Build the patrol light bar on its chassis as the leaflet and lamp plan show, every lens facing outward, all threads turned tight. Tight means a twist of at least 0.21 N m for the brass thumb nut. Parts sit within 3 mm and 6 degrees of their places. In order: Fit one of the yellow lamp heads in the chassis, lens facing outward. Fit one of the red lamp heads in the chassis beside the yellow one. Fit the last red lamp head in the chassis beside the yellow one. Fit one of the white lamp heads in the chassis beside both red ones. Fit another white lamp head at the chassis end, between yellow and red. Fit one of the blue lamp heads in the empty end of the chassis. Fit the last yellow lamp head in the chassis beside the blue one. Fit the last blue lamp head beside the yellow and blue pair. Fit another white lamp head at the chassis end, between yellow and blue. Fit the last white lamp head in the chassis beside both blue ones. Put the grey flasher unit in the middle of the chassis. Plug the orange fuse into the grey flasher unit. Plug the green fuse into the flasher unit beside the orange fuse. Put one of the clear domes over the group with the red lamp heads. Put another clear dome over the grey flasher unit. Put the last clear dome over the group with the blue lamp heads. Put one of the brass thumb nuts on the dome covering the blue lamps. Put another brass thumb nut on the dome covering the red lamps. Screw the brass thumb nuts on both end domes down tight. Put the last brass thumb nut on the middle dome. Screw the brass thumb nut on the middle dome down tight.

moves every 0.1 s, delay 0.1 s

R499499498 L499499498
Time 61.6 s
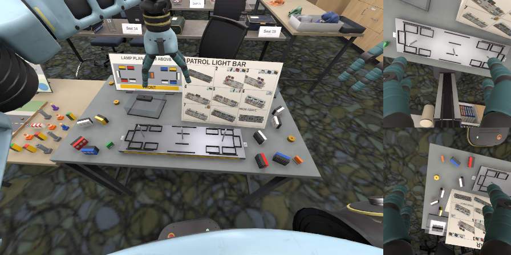C553 R603546320500600500401500485112t519434631i519566631m481566631r481434631e609506245 L480564348500600500599500515112t519566631i519434631m481434631r481566631e433522289

R492499498
R469498498
R435497493501499501500e496496505
R410498483e495495505 L498500499
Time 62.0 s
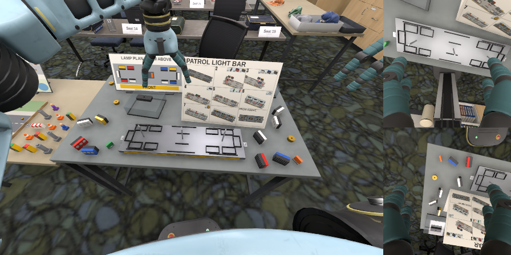C553 R598546320500600500401500485112t519434631i519566631m481566631r481434631e608506245 L480564348500600500599500515112t519566631i519434631m481434631r481566631e432522289

R410500475500500500500e496496505
R435502476e497497504
R466501484
hold
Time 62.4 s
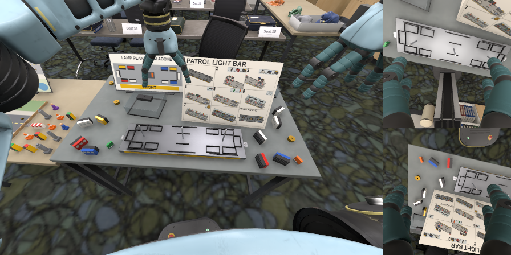C553 R573546314502600500401502485112t519434631i519566631m481566631r481434631e607504246 L480564348500600500599500515112t519566631i519434631m481434631r481566631e433522289

R497500497
hold
hold
hold
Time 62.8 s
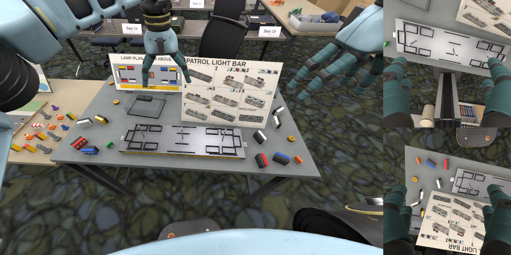C553 R571547313500600500401500485112t519434631i519566631m481566631r481434631e606504246 L480564348500600500599500515112t519566631i519434631m481434631r481566631e433522289

hold
R498499498
R498499497
hold
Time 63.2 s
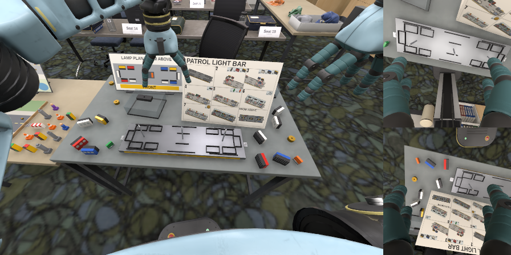C553 R571546313500600500401500485112t519434631i519566631m481566631r481434631e607504246 L480564348500600500599500515112t519566631i519434631m481434631r481566631e433522289

hold
hold
hold
R499497498 L499497498
R499491498e500492501 L499492498e501493500
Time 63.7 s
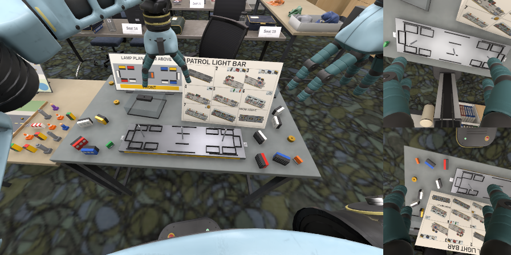C553 R571546313500600500401500485112t519434631i519566631m481566631r481434631e607504246 L480564348500600500599500515112t519566631i519434631m481434631r481566631e433522289

R499483499e500483501 L499484498e501484501
R499475499e500475502 L499475498e501476501
R499468498e499471502 L499468498e503472500
R499467498e499471502 L499467499e503472500
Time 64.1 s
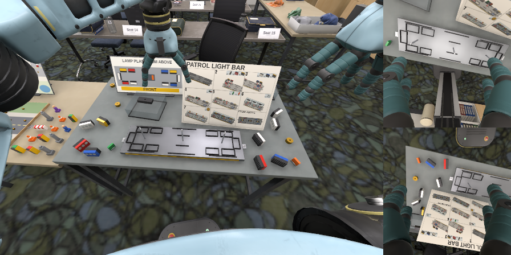C553 R570546313500600500401500485112t519434631i519566631m481566631r481434631e607505246 L480563348500600500599500515112t519566631i519434631m481434631r481566631e433523289

R499468498e498471501 L499468499e503472500
R499471499e499472502 L499471499e502473500
R499471499e499472501 L499472498e501473500
R499472499e499472501 L499472498e501474500
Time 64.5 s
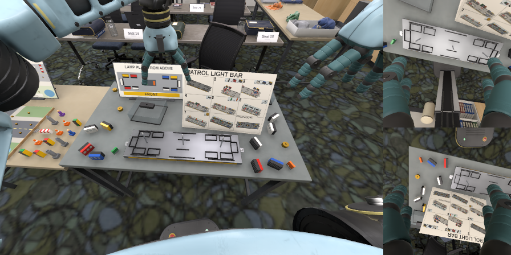C553 R570545313500600500401500485112t519434631i519566631m481566631r481434631e606505246 L480562348500600500599500515112t519566631i519434631m481434631r481566631e433522289

R499473498e500473501 L499473498e501474501
R499473498e500473501 L499473498e501474501
R499476498e501473501 L499476498e500475501
R499481498e501476501 L499481499e499478501
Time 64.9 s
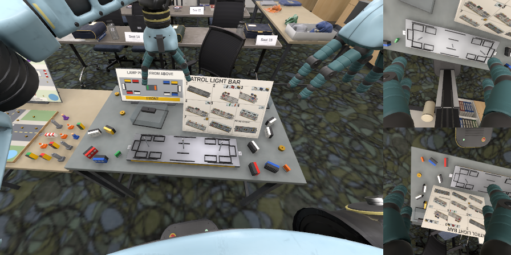C553 R571545313500600500401500485112t519434631i519566631m481566631r481434631e606505246 L480562348500600500599500515112t519566631i519434631m481434631r481566631e433523288

hold
hold
R499498499
hold
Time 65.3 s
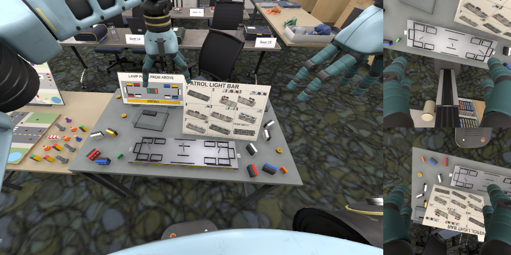C553 R571547313500600500401500485112t519434631i519566631m481566631r481434631e607504246 L480564348500600500599500515112t519566631i519434631m481434631r481566631e433522289

hold
hold
B501501499
B505506496
B513516489
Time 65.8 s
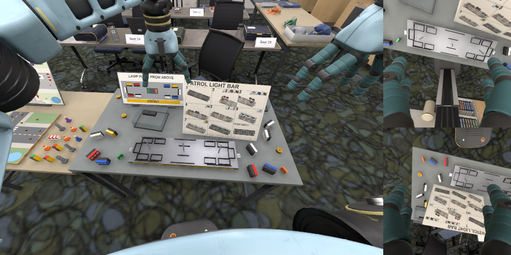C553 R571546313500600500401500485112t519434631i519566631m481566631r481434631e607504246 L480564348500600500599500515112t519566631i519434631m481434631r481566631e433522289

B522526482
B529534476
B535541471
B539545468
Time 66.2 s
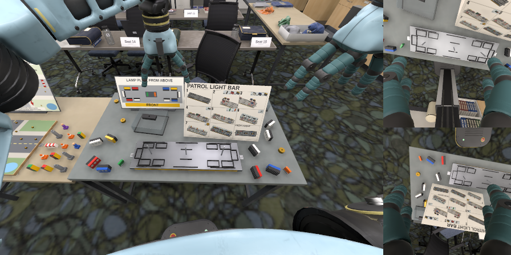C553 R569546313500600500401500485112t519434631i519566631m481566631r481434631e604503248 L479564349500600500599500515112t519566631i519434631m481434631r481566631e431522290

B540547467
B539546467
B536542469
B532537474
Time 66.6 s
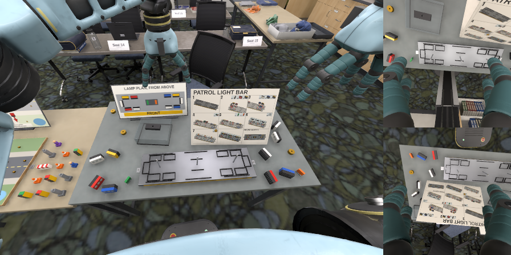C553 R571546313500600500401500485112t519434631i519566631m481566631r481434631e607504246 L480564348500600500599500515112t519566631i519434631m481434631r481566631e434522288

B525530480
B517520486
B508510493
hold
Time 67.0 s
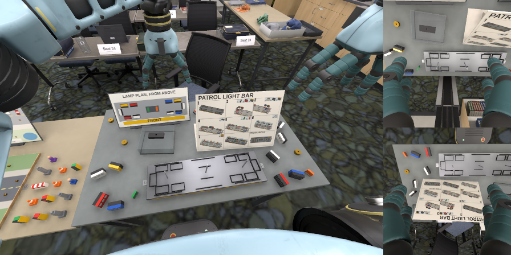C553 R571546312500600500401500485112t519434631i519566631m481566631r481434631e609504245 L480564348500600499599500515112t519566631i519434631m481434631r481566631e435522287

hold
hold
hold
hold
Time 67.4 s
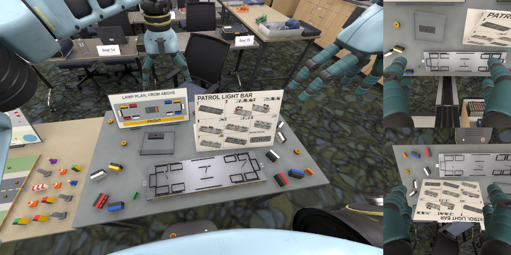C553 R571546313500600500401500485112t519434631i519566631m481566631r481434631e606504247 L480564348500600500599500515112t519566631i519434631m481434631r481566631e432522289

hold
hold
hold
hold
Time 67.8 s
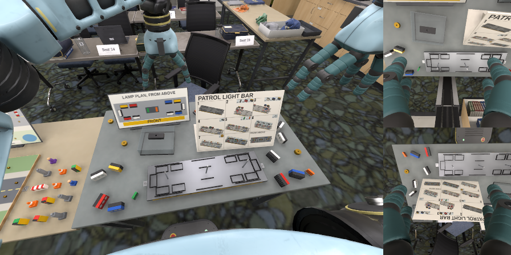C553 R571546313500600500401500485112t519434631i519566631m481566631r481434631e607504246 L480564348500600500599500515112t519566631i519434631m481434631r481566631e434522288

hold
hold
hold
L493506496500498500500t500492500i500508500m500508500r500492500
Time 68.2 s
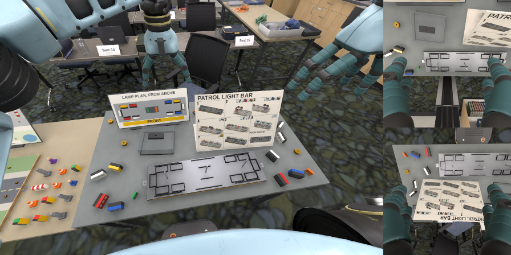C553 R570546313500600500401500485112t519434631i519566631m481566631r481434631e606504246 L480564348500600500599500515112t519566631i519434631m481434631r481566631e433522289

L488514493501495501500t500488500i500512500m500512500r500488500
L477527488501489502500t500489500i500512500m500512500r500488500
L466540483501484503500t500489500i500511500m500511500r500489500
L456553479501480504500t500489500i500511500m500511500r500489500
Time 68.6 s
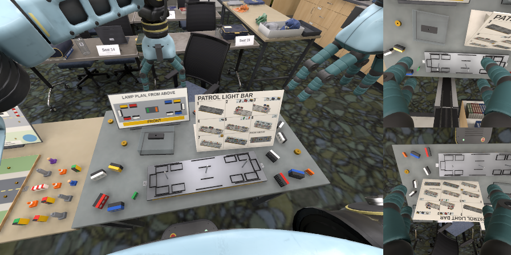C553 R571546313500600500401500485112t519434631i519566631m481566631r481434631e607504246 L477568347499600501598501520095t519555631i519444631m481444631r481556631e428522288

L450560477502478504500t500489500i500511500m500511500r500489500
L447564476502476505500t500497500i500505500m500505500r500495500
L447565475503475505500t500488499i500520499m500520499r500480499
L447565474503475505500t500497500i500504500m500504500r500496500e462515483
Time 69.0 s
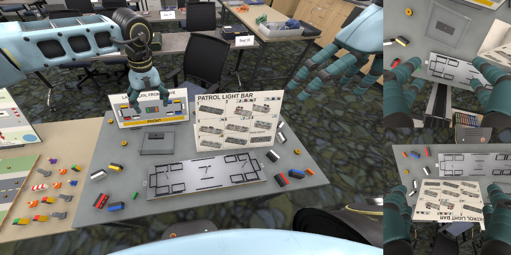C553 R571546313500600500401500485112t519434631i519566631m481566631r481434631e607504246 L462587340494600502590505543072t519544631i519455631m481455631r481545631e412527284

L448565474503476504500t500485498i500520497m500520497r500480497
L448565474504476504500t500504500i500494500m500494500r500506500
L447566475504476504500t500505500i500493500m500493500r500507500
L447566475505476504500
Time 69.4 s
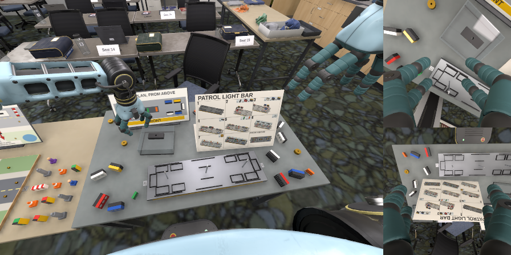C553 R571546313500600500401500485112t519434631i519566631m481566631r481434631e607504246 L444609333488599504574507567048t519534631i519469631m481469631r481531631e399532279

L447565475505476505500e473531482
L448565474505476505500e473540480
L449565475506476504500e475542478
Re499500501 L451562476506477504500e479542477
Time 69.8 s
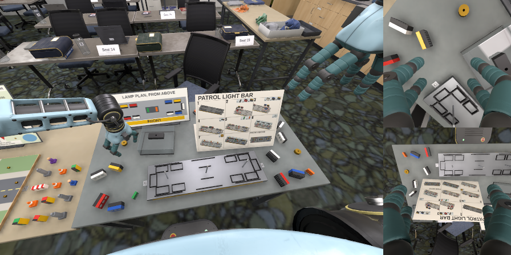C553 R571546313500600500401500485112t519434631i519566631m481566631r481434631e607504246 L427631325482598505552506585066t519541631i519459631m481459631r481541631e390542273

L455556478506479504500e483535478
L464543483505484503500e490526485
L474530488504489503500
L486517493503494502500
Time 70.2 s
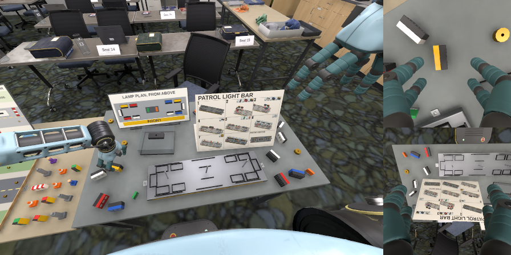C553 R571546313500600500401500485112t519434631i519566631m481566631r481434631e607504246 L412650318477597505529502596067t519541631i519459631m481459631r481541631e384554266

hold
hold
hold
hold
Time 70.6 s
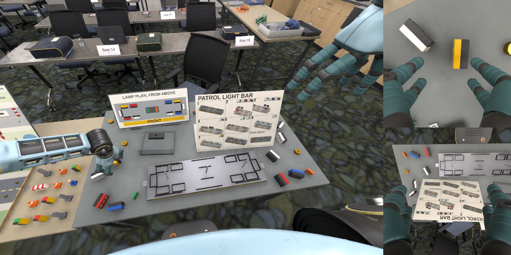C553 R571546313500600500401500485112t519434631i519566631m481566631r481434631e607504246 L408655316475597506524500597067t519541631i519459631m481459631r481541631e383557264

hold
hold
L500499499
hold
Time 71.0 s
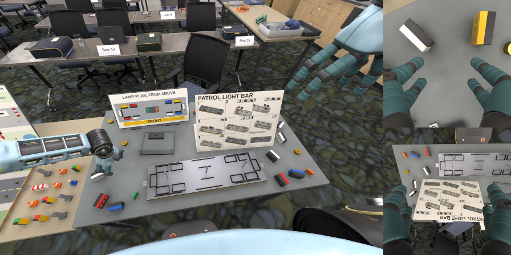C553 R571546313500600500401500485112t519434631i519566631m481566631r481434631e607504246 L408655316475597506524500597067t519541631i519459631m481459631r481541631e383557264

hold
L494499507
L487499518500501500500
L477499535500502500500
L469499547500503500500
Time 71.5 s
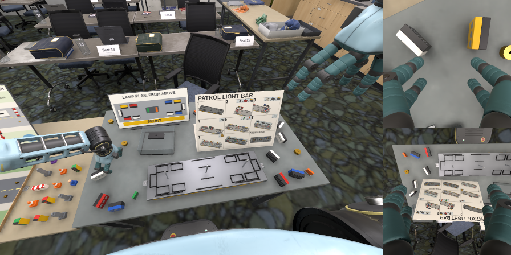C553 R571546313500600500401500485112t519434631i519566631m481566631r481434631e607504247 L405655320475597506525500597067t519541631i519459631m481459631r481541631e383557265

L469498547500503500500
L475498538
L485498522
L493498510501501500500
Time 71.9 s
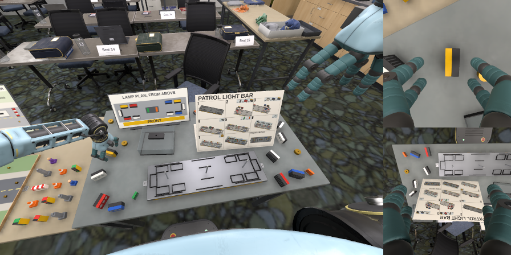C553 R571546313500600500401500485112t519434631i519566631m481566631r481434631e607504246 L396655334475597506527501596067t519541631i519459631m481459631r481541631e388559270

hold
hold
hold
hold
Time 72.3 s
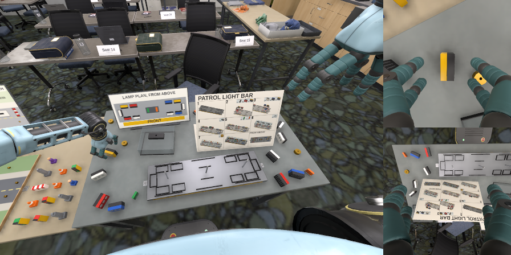C553 R571546313500600500401500485112t519434631i519566631m481566631r481434631e607504246 L395654336475597507528500596067t519541631i519459631m481459631r481541631e388559271

L500504499t500488500i500512500m500512500r500488500
L500509499
L500516499t500488500i500512500m500512500r500488500
L500520499t500488500i500512500m500512500r500488500
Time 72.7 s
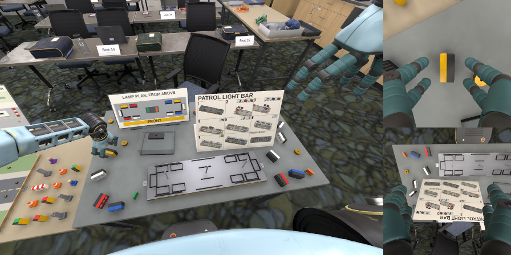C553 R571546313500600500401500485112t519434631i519566631m481566631r481434631e607504246 L395656336475597507528500596047t519531631i519468631m481468631r481532631e389560271

L500520499t500488500i500512500m500512500r500488500
L500516499t500488500i500513500m500513500r500487500
L500510499t500497499i500505499m500505499r500495499
Lt500494497i500511496m500511496r500489496
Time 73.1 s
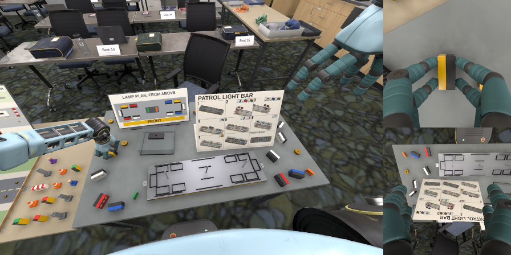C553 R571546313500600500401500485112t519434631i519566631m481566631r481434631e607504246 L395662336475597507528501596023t519518631i519479632m481480632r481520632e391563273

Lt500489496i500518493m500517493r500484493
Lt500488495i500520492m500519492r500482492
Lt500488496m500518493r500482493
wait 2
R502507498t500512500i500488500m500488500r500512500 L505495497499506499500
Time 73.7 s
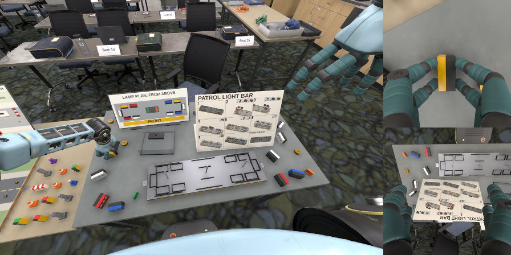C553 R571546313500600500401500485112t519434631i519566631m481566631r481434631e607504247 L395663336475597507528500596020t519517630i519481631m481481630r481518630e391564273

R505516497500499500500 L511488495497513498500e496490499
R510532495500498500500t500511500i500489500m500489500r500511500 L523477491494527497500e493482497
R515547493500497500500t500510499i500490499m500490499r500510499 L535470487491539496500
R519562491500497500500t500511500i500489500m500489500r500511500e521528494 L546467483490551494500
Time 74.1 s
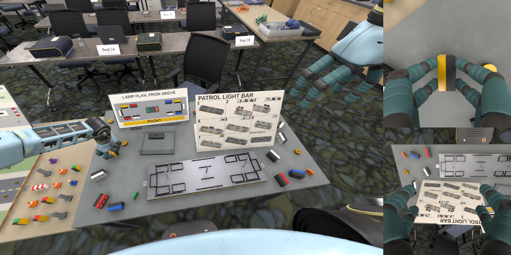C553 R573553312500600500401500484091t519447631i519554632m481554632r481446632e610506246 L400659334479597507546503589020t519517630i519481631m481481630r481518630e390561272

R522571490500496500500t500510500i500489500m500489500r500511500e519528492 L552468481490559493500
R522576490500496500500t500507500i500489500m500489500r500511500e514523490 L555471480491564492500
R522578490500496500500t500503500i500497500m500497500r500503500e510517492 L556475480492566492500
R522578490501496499500t500509499i500488499m500488499r500512499e506511495 L557480479494566491500
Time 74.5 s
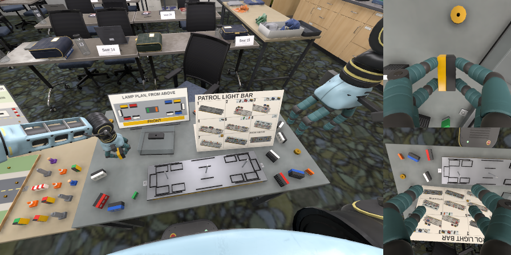C553 R580577310499600500402499480067t519458631i519541631m481541631r481459631e616516243 L417649329491599507591506541020t519517630i519481631m481481630r481518630e387554270

R522578489501496499500t500499500i500501500m500501500r500499500e504508500 L558485479497566491500
R523578489501496499500t500498500e504507507 L561492478499566491500
R523579489500496499500m500505500e505509515 L562498478502566491500
R524579489500496499500e507515519 L563504478504566490500
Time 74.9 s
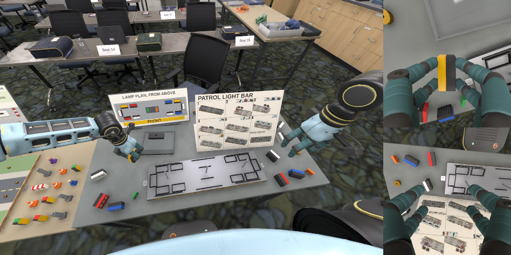C553 R587603307499600500403499475065t519459631i519540631m481540631r481460631e618519243 L436645322505600505595497468020t519517630i519481631m481481630r481518630e387552271

R524579490501496499500 L561508478506566490500
R524578489501496499500 L554513480508562490500
R524577489501496499500 L545517483509556491500
R522573489501496499500 L532518487508544492500
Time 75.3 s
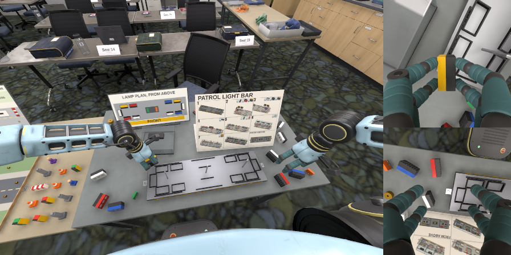C553 R595630304499600499404499471067t519459631i519542631m481542631r481458631e620526249 L456647316518598503548494413020t519517630i519481631m481481630r481518630e391555275

R520566490 L521516491506532494500
R516551492501498499500 L510510495504518496500
R511536494 L504505497
R507520496500499499500
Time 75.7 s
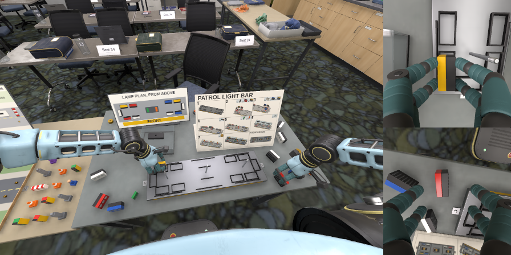C553 R601650302499600500405499467067t519459631i519542631m481542631r481458631e623537255 L463652313525597502515498401020t519517630i519481631m481481630r481518630e394559277

hold
hold
hold
hold
hold
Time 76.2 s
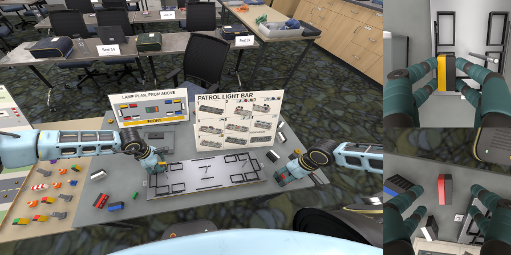C553 R602654301500600499406499467067t519459631i519542631m481542631r481458631e624541256 L463652313525597502514499401020t519517630i519481631m481481630r481518630e394559277

hold
R500499500
L499500498
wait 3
L499501499
L499503499501500500500
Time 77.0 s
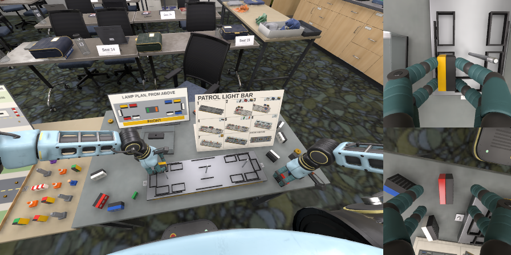C553 R602654302500600499406500467067t519459631i519542631m481542631r481458631e624541256 L463653313525597502514499401020t519517630i519481631m481481630r481518630e394559277

L500505499502500500500
L500507499
L500509498
L499510499
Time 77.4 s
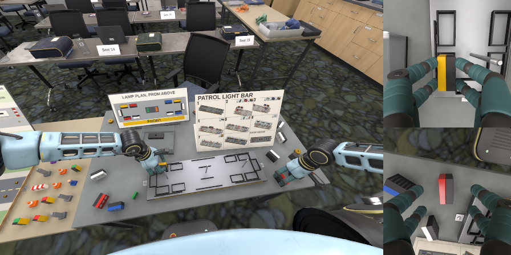C553 R602654302500600499406500467067t519459631i519542631m481542631r481458631e624541256 L463655313525597504514500401020t519517630i519481631m481481630r481518630e394560277

L499509499
L499507499
hold
L499502498
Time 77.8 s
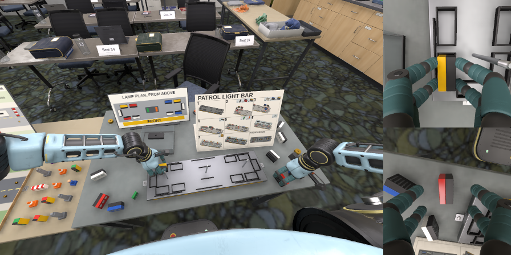C553 R602654302500600499406500467067t519459631i519542631m481542631r481458631e624541256 L463657313525597504514500401020t519517630i519481631m481482630r481518630e395562277

Le502498502
hold
hold
hold
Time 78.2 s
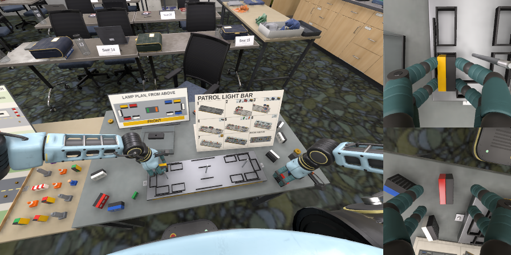C553 R602654302500600499406500467067t519459631i519542631m481542631r481458631e624541257 L463658313525597504514501401020t519517630i519481631m481481630r481518630e395562278

hold
R500503499t500512500i500489500m500488500r500511500
R500508499501499499500
R500516499t500512500i500489500m500488500r500511500
R500521499t500512500i500488500m500488500r500512500
